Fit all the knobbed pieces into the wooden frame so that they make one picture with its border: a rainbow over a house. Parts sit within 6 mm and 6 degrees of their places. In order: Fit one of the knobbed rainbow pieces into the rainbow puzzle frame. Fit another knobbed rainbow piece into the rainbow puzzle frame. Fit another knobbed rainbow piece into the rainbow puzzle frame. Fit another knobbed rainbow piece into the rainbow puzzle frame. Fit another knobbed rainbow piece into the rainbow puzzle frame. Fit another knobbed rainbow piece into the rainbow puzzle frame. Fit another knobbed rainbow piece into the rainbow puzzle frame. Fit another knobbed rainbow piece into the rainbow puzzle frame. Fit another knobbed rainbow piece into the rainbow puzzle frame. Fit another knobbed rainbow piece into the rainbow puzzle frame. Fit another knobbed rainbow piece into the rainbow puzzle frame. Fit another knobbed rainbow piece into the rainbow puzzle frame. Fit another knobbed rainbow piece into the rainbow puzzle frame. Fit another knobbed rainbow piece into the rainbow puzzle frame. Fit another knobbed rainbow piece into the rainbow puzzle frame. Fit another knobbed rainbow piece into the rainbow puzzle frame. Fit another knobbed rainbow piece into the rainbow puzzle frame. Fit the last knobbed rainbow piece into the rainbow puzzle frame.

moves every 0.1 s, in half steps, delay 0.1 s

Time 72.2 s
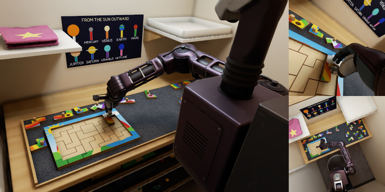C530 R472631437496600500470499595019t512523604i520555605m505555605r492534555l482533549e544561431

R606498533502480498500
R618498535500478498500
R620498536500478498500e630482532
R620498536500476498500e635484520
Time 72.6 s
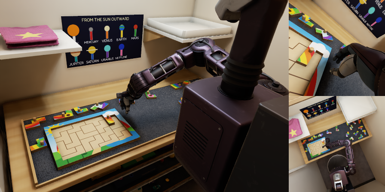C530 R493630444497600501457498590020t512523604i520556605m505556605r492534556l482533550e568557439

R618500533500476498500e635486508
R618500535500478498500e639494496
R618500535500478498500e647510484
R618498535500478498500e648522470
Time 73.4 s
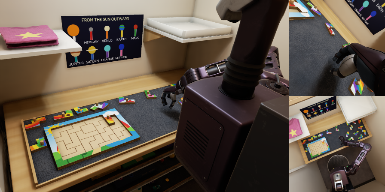C530 R542630458498600500430498571020t512523604i520556605m505556605r492534556l482533550e623562428

R618498535500478498500e585520434
R616498535502476498500
R616500535502476498500
R613500537500476498500
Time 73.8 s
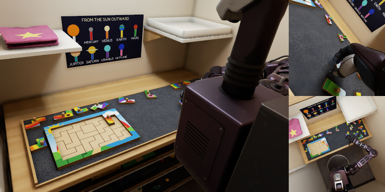C530 R566630466498600500420498559020t512523604i520556605m505556605r492534556l482533550e639565415

R613500537500476498500
R614500535500476498500
R616498535500476498500
R616498535500476498500
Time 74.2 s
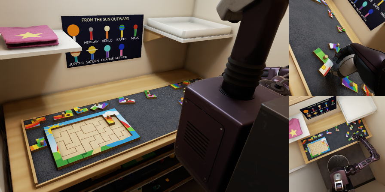C530 R590630473499600500411499546020t512523604i520556605m505556605r492534556l482533550e644567410

R610498534500476498500
R592502529500480498500
R569504523502484498500
R538508513
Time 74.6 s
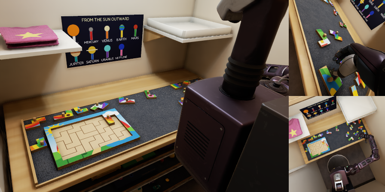C530 R611631480499600500405499532020t512523604i520556605m505556605r492534556l482533550e641568413

R515508505500496498500
hold
R500502498500500498500
hold
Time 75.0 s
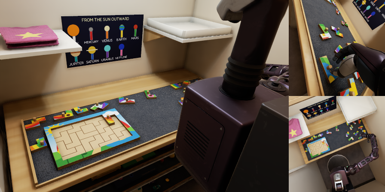C530 R615632481499600500404499530020t512523604i520556605m505556605r492534556l482533550e640568414

hold
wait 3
R496498499
hold
hold
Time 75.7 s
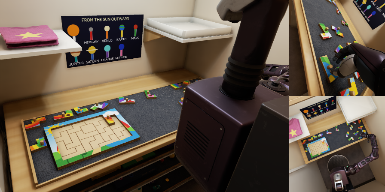C530 R615632481500600500405500530020t512523604i520556605m505556605r492534556l482533550e640568414

hold
R501500494
R505502493
R505510493
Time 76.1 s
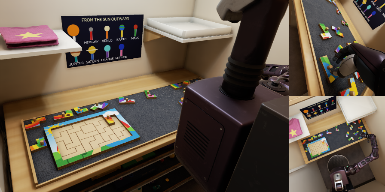C530 R616632480500600500405500530020t512523604i520556605m505556605r492534556l482533550e641568413

R501516496t501501500i500499500m500499500
R498518498t501504499i500498499m500498499r500500499l500500499
R498516500t500504500i500495500m500495500r500499500l501500500
R498512500i500495500m500495500l500500501
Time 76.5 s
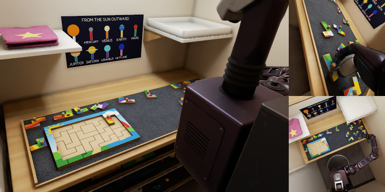C530 R616636480500600500405500530015t513526604i520554605m505554605r492534555l482533549e640569414

R498506498t500502501l500500501
Rt500503501i500496500m500496500
Rt500503500i500497500
Rt500502500i500499500m500499500r500501500
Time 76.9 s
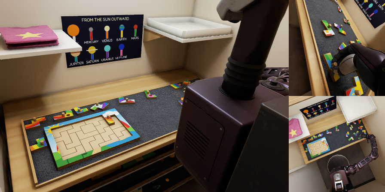C530 R616637480500600500405500530007t512528605i520548606m505549605r492533556l482533550e640569414

Rt500504499i500498499m500498499r500501498l500500498
Ri500497499m500497499r500500498
Rr500500497
Rl501501498
Rt501504499i499499500
Rr500501499
hold
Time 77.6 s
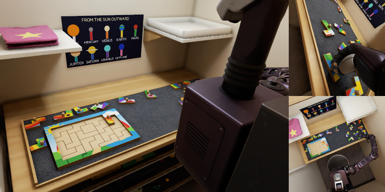C530 R616637480500600500405500530006t513529605i520548605m505548605r492534552l482534547e640569414

R498496500
R498480500
R496462497
R489450492
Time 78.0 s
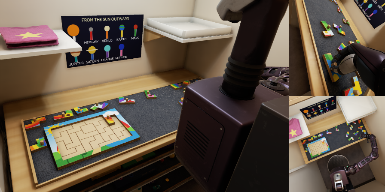C530 R616633480500600500405500530006t513529605i520548605m505548605r492535552l483534547e641568413

R477452484
R447468468500502500500
R421486455
R402496444500504500500
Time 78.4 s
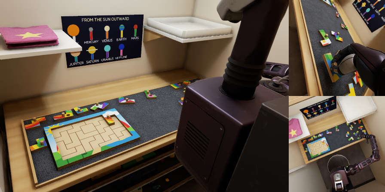C530 R606627475500600500405500531006t513529605i520548605m505548605r492535552l483534547e645568408

R393498438
R390498436
R390498436498502502500
R391500438498504502500t499504499
